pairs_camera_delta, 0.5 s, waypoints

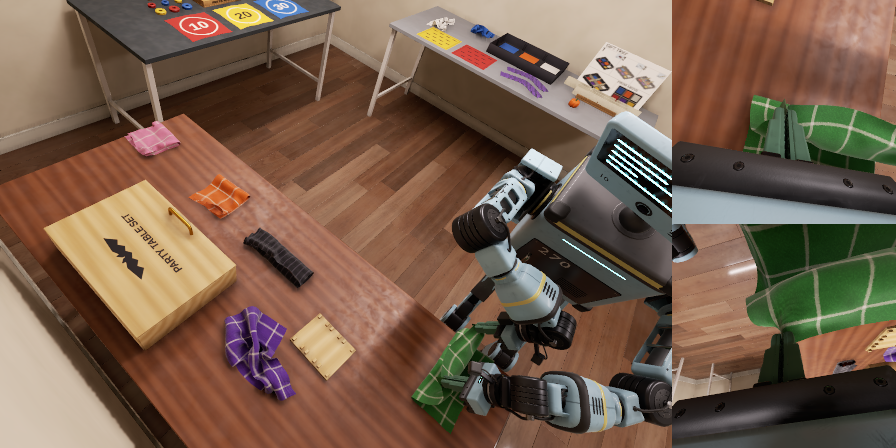R 415 296 1032, -56 21 80, -64 52 -57, 2. L 284 401 915, -56 22 80, 63 -52 58, 2. Base. Camera 1005, 19 -62 -76

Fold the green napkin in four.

R: position x=-17 y=-28 z=-6 rotation rx=-2.0 ry=+2.1 rz=-1.6 grip=-1 | L: position x=-17 y=-28 z=-6 rotation rx=-1.8 ry=+1.7 rz=-1.8 grip=+2 | base forward=+0 left=+0 turn_left=+0.0
